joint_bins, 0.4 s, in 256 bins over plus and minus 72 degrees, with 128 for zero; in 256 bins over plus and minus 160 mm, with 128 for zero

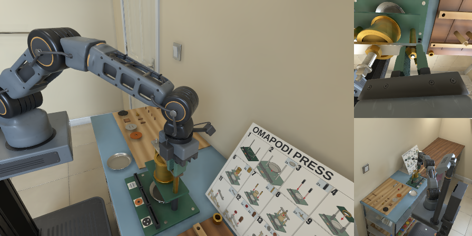R joints 49 48 63 0 69 -61, 445 -440 191, 0 0 -100, 22 -98 0, 16. Torso joints 539. Base. Camera 251 -761 557, 44 75 -49, 88 -48 5

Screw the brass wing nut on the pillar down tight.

128 128 129 128 128 209 24 128 128 128 128
